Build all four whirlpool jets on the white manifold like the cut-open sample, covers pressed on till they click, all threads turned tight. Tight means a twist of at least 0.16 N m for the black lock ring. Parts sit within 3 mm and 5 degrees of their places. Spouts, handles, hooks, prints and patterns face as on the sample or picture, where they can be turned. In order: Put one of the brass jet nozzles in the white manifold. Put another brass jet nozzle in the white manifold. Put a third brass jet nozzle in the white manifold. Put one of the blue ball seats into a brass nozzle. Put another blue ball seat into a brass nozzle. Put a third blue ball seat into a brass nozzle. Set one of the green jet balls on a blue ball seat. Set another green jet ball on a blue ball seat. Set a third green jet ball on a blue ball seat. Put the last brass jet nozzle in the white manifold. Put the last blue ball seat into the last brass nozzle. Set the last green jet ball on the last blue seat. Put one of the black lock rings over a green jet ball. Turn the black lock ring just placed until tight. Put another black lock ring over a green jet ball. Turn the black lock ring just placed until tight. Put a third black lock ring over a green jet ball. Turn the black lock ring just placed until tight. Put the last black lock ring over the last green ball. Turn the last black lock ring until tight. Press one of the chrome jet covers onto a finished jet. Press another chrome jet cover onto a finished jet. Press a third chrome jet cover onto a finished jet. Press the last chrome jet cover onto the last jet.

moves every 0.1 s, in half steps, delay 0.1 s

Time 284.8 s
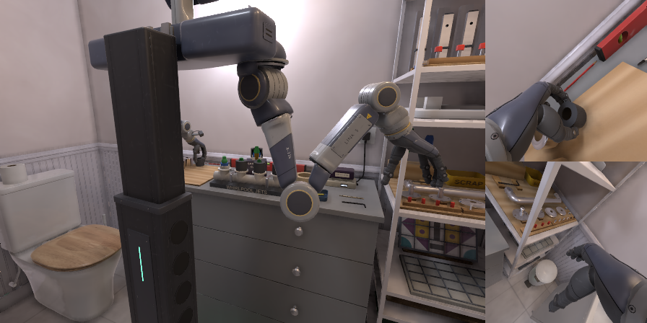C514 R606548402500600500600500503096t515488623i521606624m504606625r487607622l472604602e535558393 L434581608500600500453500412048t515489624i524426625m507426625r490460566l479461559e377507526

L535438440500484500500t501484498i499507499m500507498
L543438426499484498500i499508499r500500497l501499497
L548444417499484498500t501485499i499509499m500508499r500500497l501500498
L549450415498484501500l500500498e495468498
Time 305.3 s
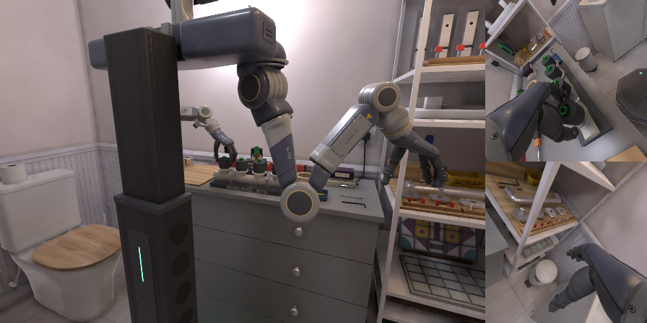C514 R606548402500600500600500503096t515488623i521606624m504606625r487607622l472604602e535559393 L477565532499600500406499535059t515490625i524416626m507416626r490460565l478460558e379510526

L501498497500422500500e480504483
L501498497500424500500l500500501
L499500498499424498500l500501501
L497500499500418500500
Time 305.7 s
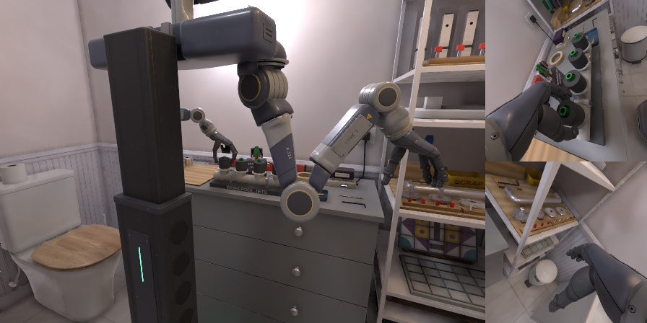C514 R606549402500600500600500503096t515488623i521606624m504606625r487607622l472604602e535558393 L477565531500600500405499469058t515490625i524416626m507416626r490460566l479460559e374513521

L498498501500408500500
L501498502500398500500
L501498502501394502500e607572522
L498500501501398502500
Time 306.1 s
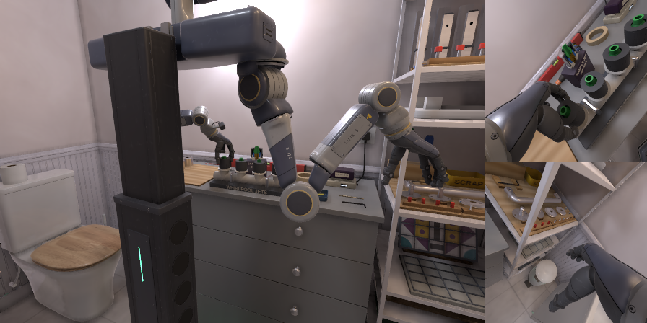C514 R606549402500600500600500503096t515488623i521606624m504606625r487607622l472604602e535558393 L477565531501600499441500419058t515490625i524416626m507416626r490460566l479461559e384527521

L497502499501416502500
L496502497501440502500e575526507
L496500497501470502500
hold
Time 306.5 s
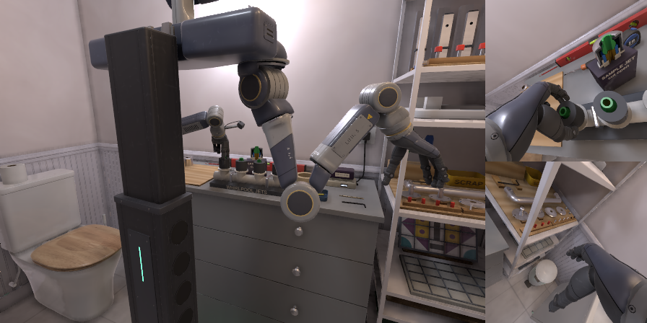C514 R607549402499600500600501503096t515488623i521606624m504606625r487607622l472604602e535559393 L478565531501600500502500400058t515490625i524416626m507416626r490460566l479461559e405537524

hold
hold
L497500499498502501500t500495500i500505500m500506500
L499500498500504500500
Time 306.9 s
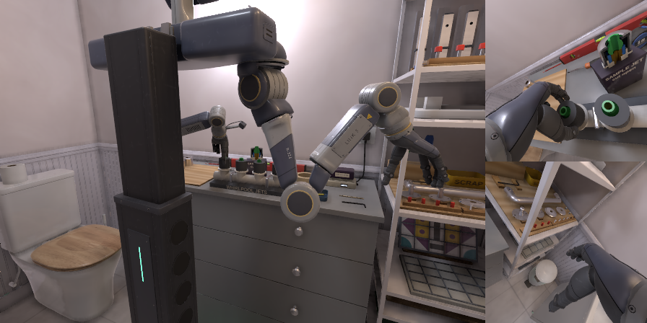C514 R606549402500600500600500503096t515488623i521606624m504606625r487607622l472604602e535559393 L477565531500600500503500400058t515490625i524417626m507416626r490460566l479461559e406537524

L500500500500504500500i500505500m500506500
L497498499500504500500t500501500i500505500m500506500
L497498499500506500500i500506500m500506500
L497500499500514500500i500506500m500501500
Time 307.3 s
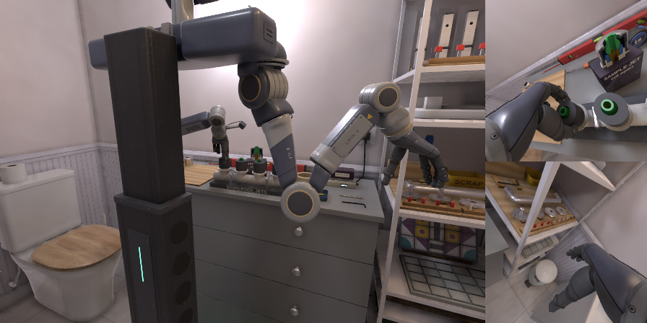C514 R606549402500600500600500503096t515488623i521606624m504606625r487607622l472604602e535559393 L477565531500600500500500400049t515487625i524423626m507424626r490460566l479461559e405537524

L497500499500536500500t500496500i499502500m500502499
L498500496500562500500t500489499i499503499m500504498r500500498l500499498e427468497
L498498496500584500500t501484498i499506499m499507498r500500497l501500497
L496498497500598500500t500485498m499507498r500500497l501499497e393434485
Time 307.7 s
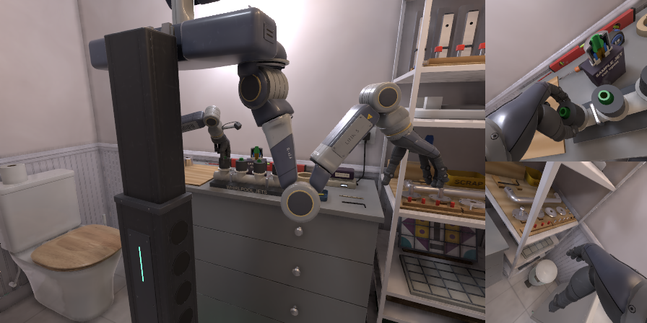C514 R606549402499600500600501503096t515488623i521606624m504606625r487607622l472604602e535559393 L477565531499600500465499406046t515486625i524425626m507425625r490460565l478461558e390530523

L496500497500602500500t500485498i499509499m500510498r500500497l501499498
L496500497499600498500i499510498r500500497l500500498
L497500499499590498500t499486498r500500497l500500498
L496500500499580498500
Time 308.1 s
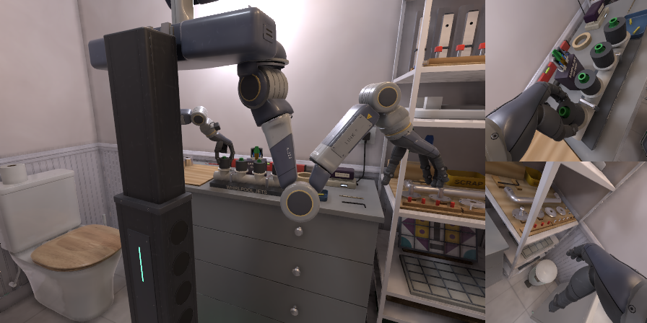C514 R606549402499600500600501503096t515488623i521606624m504606625r487607622l472604602e535558393 L477566531499600500410499456045t516485624i524425626m506425626r490460561l479460555e375513522

L496500500500574500500r500500497l500499498
L496500500500574500500
L496500502500576500500
L496498502500580500500t499486498r500499498l500499498
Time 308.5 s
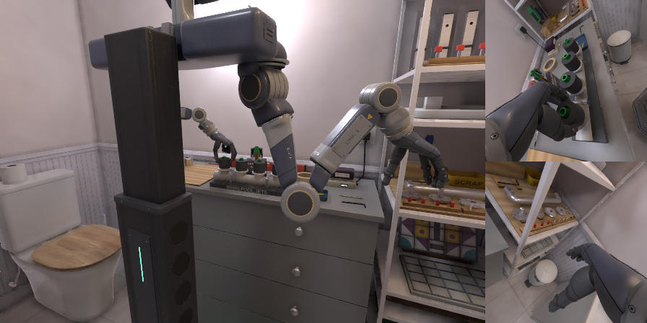C514 R606549402499600500600501503096t515488623i521606624m504606625r487607622l472604602e535559393 L478565531499600500400499505045t516485624i524425626m506425626r490460558l479459553e375506524

L496500502498592501500
L496500502498604501500e577512542
L496500502500608500500t498486498r499498499e591496546
L496500502500604500500
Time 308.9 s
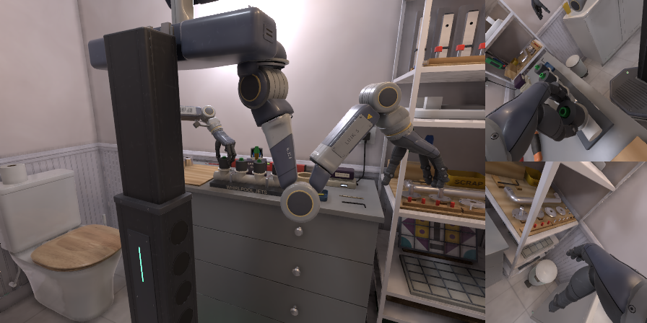C514 R606549402500600500600500503096t515488623i521606624m504606625r487607622l472604602e535559393 L478566531500600500433500575045t516485624i524425626m506425626r491459556l478458551e392509533

L496498502500586500500e583486532
L497498504501562502500
L497498504501534502500
hold
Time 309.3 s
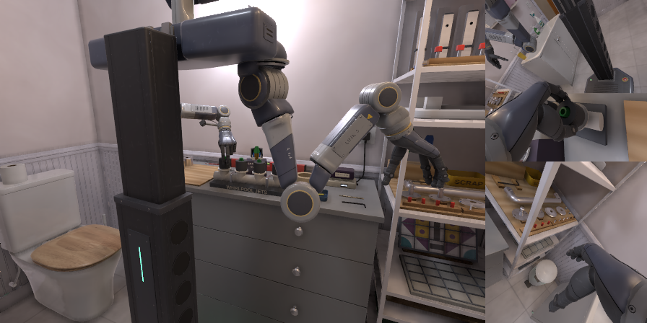C514 R606549402500600500600500503096t515488623i521606624m504606625r487607622l472604602e535558393 L477565531500600500484500599045t515484624i524425626m506425626r490458556l478458551e405507538

hold
L497500504501498502500t499490499i499507499m500507498
L497500504501494502500t500497500i500502500m500502500
Lt500501500i500499500m500499500
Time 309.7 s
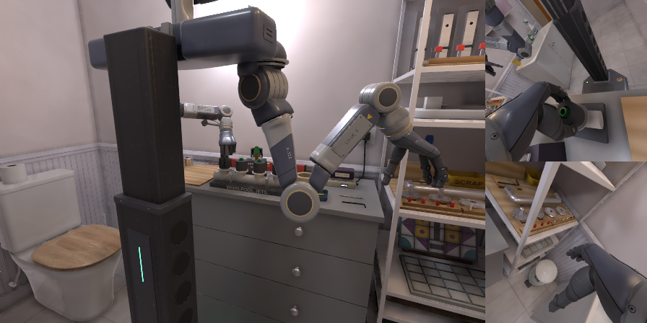C514 R606549402500600500600500503096t515488623i521606624m504606625r487607622l472604602e535558393 L477565531500600500486500599045t515485624i524425626m506424626r490458556l478458551e405507538

Lt501503500i500498500m500498500
L498500501500494500500t500504500i500497500m500498500
L498498501500484500500t500505500i500496500m500496500
L497498499500464500500i499494500m500494499r500502503l500501501e469504491
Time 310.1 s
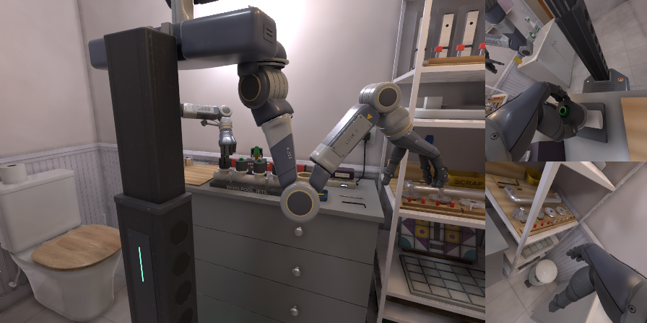C514 R606549402499600500600500503096t515488623i521606624m504606625r487607622l472604602e535558393 L477566531500600500482500598051t515487624i524421626m506421626r490458556l478458551e404507538

L498498496500440500500i499495499r500502506l501502505
L496500497500416500500t501500500i499498499m500498499l500501504e424512469
L497500499500400500500t500499500i500501500m500501500l500501503
L497498499500396500500r500500502l501502503e418496458
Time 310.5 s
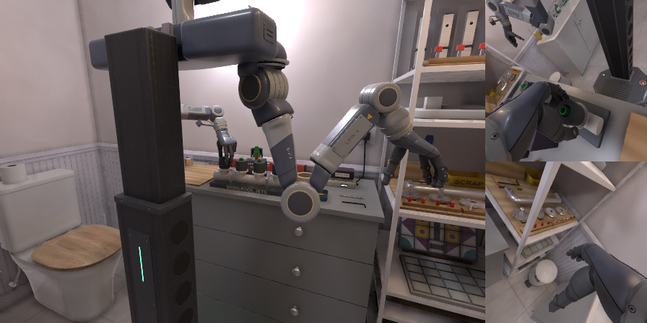C514 R606549402500600500600500503096t515488623i521606624m504606625r487607622l472604602e535558393 L477566532499600500434499575060t515490624i523415625m506415625r490460561l478460555e387509531

L498498496500400500500r500500502l501501503
L499498498500410500500r500500502e446470473
L501498497499422498500r500500502
L501498497499428498500r500500502l500500501e478498484
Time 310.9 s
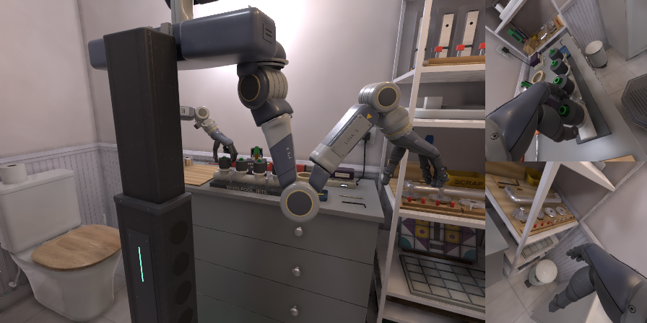C514 R606549402500600500600500503096t515488623i521606624m504606625r487607622l472604602e535559393 L477566532499600500401499512058t515489624i524417626m506417625r490460564l479461558e375504525

L499500498500428500500r500500502l500500501
L499500498500428500500l500500501
L499498498500426500500
L500498500502416499500
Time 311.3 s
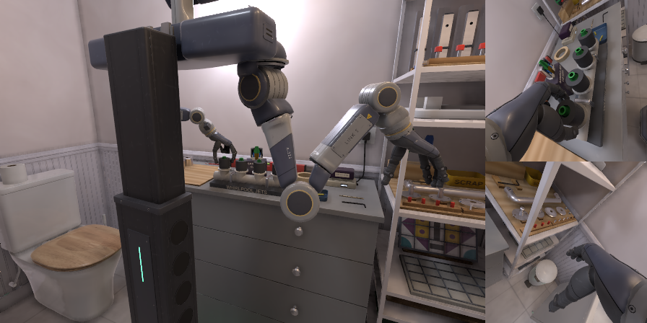C514 R606549402500600500600500503096t515488623i521606624m504606625r487607622l472604602e535558393 L477566531499600499409499459058t515489624i524417626m506417625r490460566l478461559e375512522

L501498502502404499500
L499498503500396500500
L498500501501394502500e616570522
L498500501501408502500
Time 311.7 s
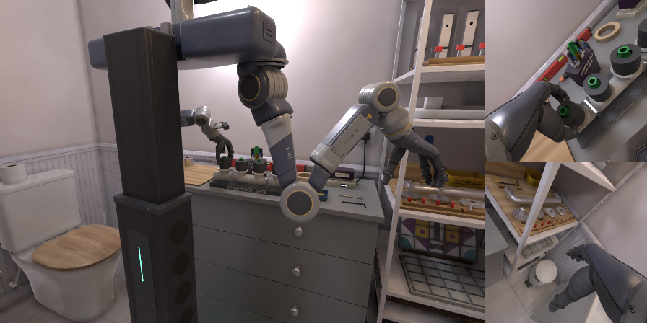C514 R606549402500600500600500503096t515488623i521606624m504606625r487607622l472604602e535558393 L477565531501600499460500408058t515489624i524417626m506417625r490460566l478461559e393530524

L499500498501428502500
L496502497499458503500
L496502497499486503500
hold
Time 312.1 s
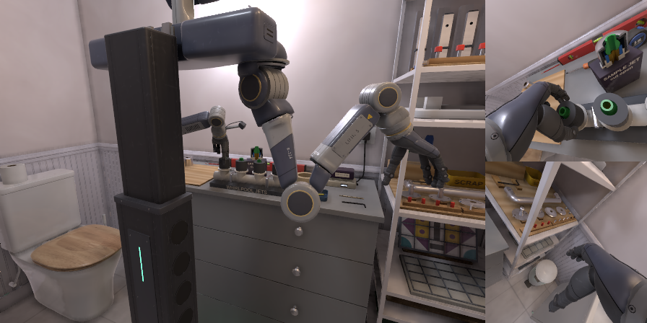C514 R607549402499600500600501503096t515488623i521606624m504606625r487607622l472604602e535558393 L477565531501600500504500400058t515489624i524417626m506417625r490460566l478461559e406536525

hold
L497500499500502500500t500498500i500502500m500503500
L497500499500506500500t500495500i500505500m500505500e493492504
Lm500505500e496492504
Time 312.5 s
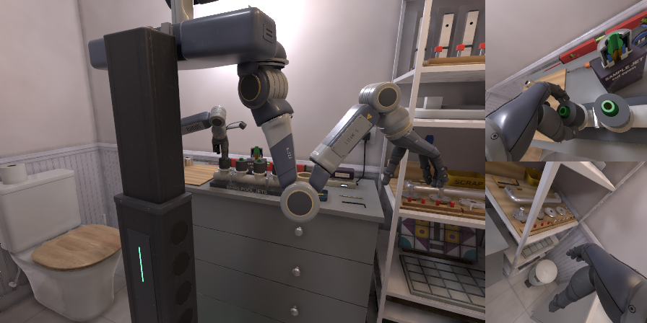C514 R606549402500600500600500503096t515488623i521606624m504606625r487607622l472604602e535558393 L477566531500600500503500400057t515489624i524417626m506417625r490460566l478461559e406536525

L497498499t500496500i500505500m500505500
L499498498500506500500t500501500i500505500m500505500
L497498499500516500500i500505500m500505500
L497500499500536500500t500499500i500501500m500501500
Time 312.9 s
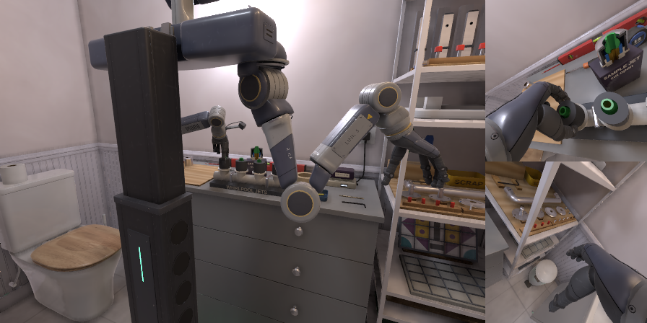C514 R606549402499600500600501503096t515488623i521606624m504606625r487607622l472604602e535559393 L477565531500600500498500400049t515487625i524424626m506424626r490460566l478461559e403534525

L499500498500560500500t500492499i500502499m500502499r500500499e429464498
L499498498500584500500t500486498i500504499m500504498r500500497l501500498
L496498497499598498500t500484498i499506499m500506498e391430484
L496500497499600498500i499506499r500500497l501499497
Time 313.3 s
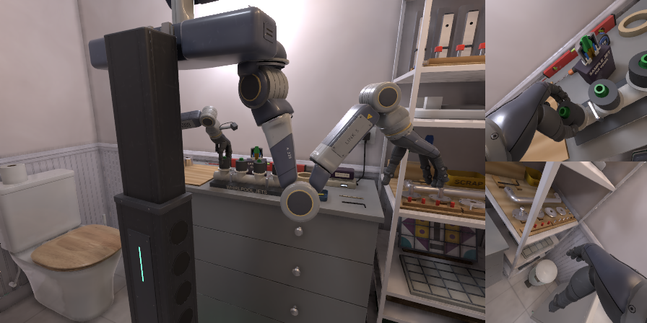C514 R606549402499600500600501503096t515488623i521606624m504606625r487607622l472604602e535559393 L477566531499600500448499414046t516485624i524424625m506424625r490460564l479461558e384523524

L497500499500598500500t500485498i499508499m500508498r500500497
L497498499499588498500t499486498i499509499r500500497l501500497
L497498499499576498500m500509498r500500497l500500498
L496500500499570498500r500500497l500500498
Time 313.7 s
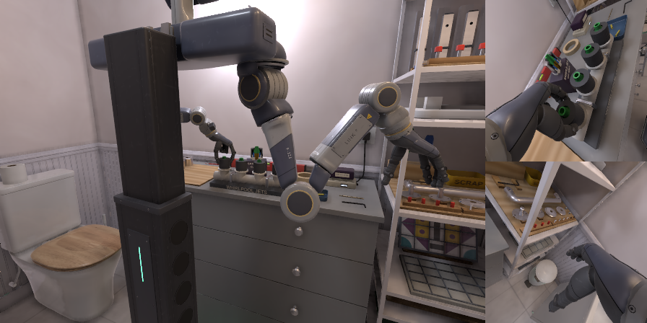C514 R606549402500600500600500503096t515488623i521606624m504606625r487607622l472604602e535559393 L477566531499600500405499468045t516484624i524424625m506424625r490460561l479461555e374506524

L496500502500568500500
L496498502500570500500r500499497l500499498
L496498502500572500500e524544508
L496500502500582500500
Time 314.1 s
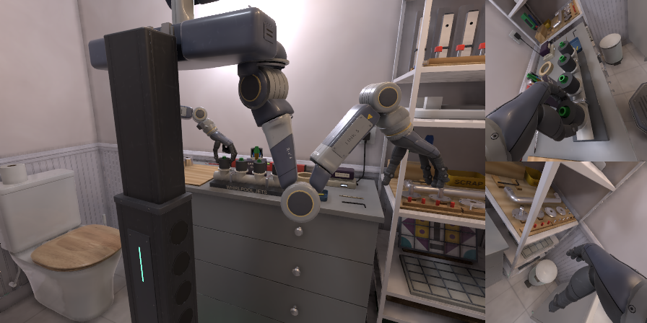C514 R606549402499600500600501503096t515488623i521606624m504606625r487607622l472604602e535559393 L477566531499600500402499520045t516484624i524424626m506424625r490459558l479460553e378506526

L496500502500596500500r500499499l500499499
L498500501500606500500
L498500501498610501500e598492547
L498498501498596501500t498487498r499499499
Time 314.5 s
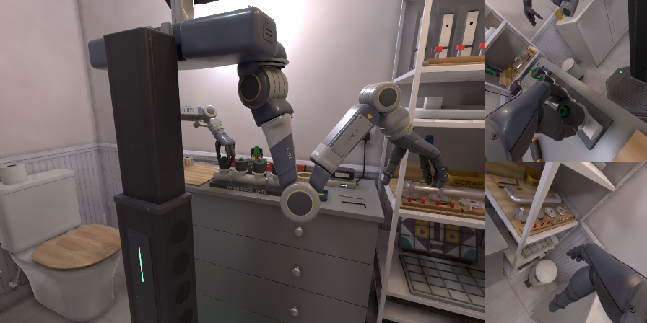C514 R606549402500600500600500503096t515488623i521606624m504606625r487607622l472604602e535559393 L477566531500600500441500581045t516484624i524424626m506424625r490458556l478459551e395509534

L498498501501576502500
L498498501501548502500e548486516
L496498502500520500500
hold
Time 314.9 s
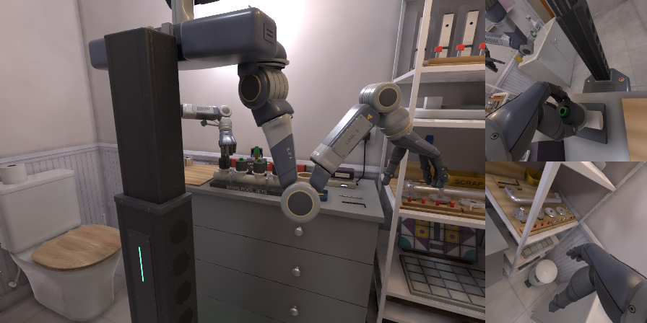C514 R606549402500600500600500503096t515488623i521606624m504606625r487607622l472604602e535559393 L477566531500600500485500599045t516484624i524424626m506424625r490458556l478459551e405507538

hold
Lt499488498m500509498r500499500
L498498501501498502500t499494499i500504499m500504499
L498498501501494502500t500501500i500499500m500499500r500501500
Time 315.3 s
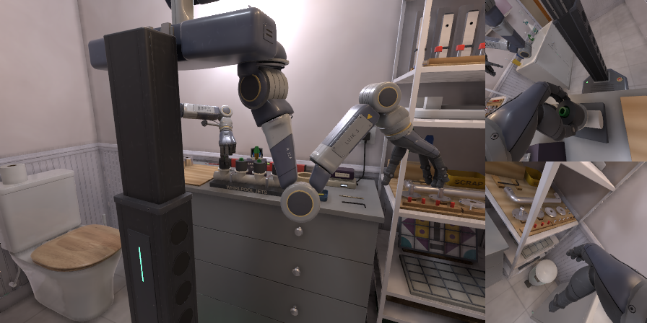C514 R606549402500600500600500503096t515488623i521606624m504606625r487607622l472604602e535559393 L477566531500600500486500599045t515484624i524424625m506424626r490457556l478459551e405507538

Lt500501500i500498500m500498500r500501500
Lt500503500i500497500m500498500
L498500501500494500500t500504500i500497500m500497500
L499500498500484500500t500505500i499495500m500495500r500501502l500501501
